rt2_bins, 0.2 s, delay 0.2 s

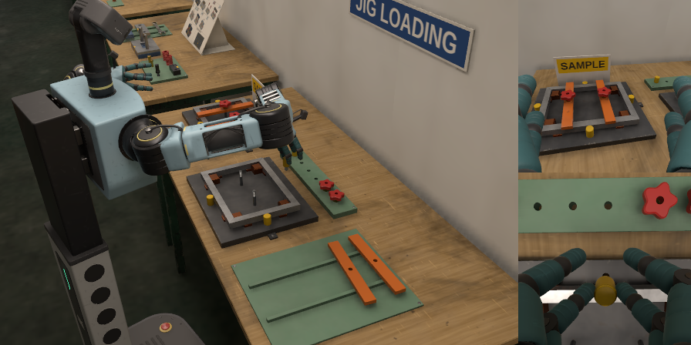R 546 -148 121, 29 -7 -95, -27 -96 -1, 31, tips 19 -23 131, 19 24 131, -19 17 133, -19 -16 133. L 353 401 267, 90 -42 -12, -42 -91 1, 112, tips 19 66 131, 19 -66 131, -19 -66 131, -19 66 131. Base. Camera -355 -1258 966, 48 69 -54, 80 -59 -4

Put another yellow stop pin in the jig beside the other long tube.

0 128 128 121 128 128 129 185 128 128 128 128 128 128 128 128 128 128 128 128 128 128 128 128 128 128 0 128 128 128 128 128 128 128 128 128 128 128 128 128 128 128
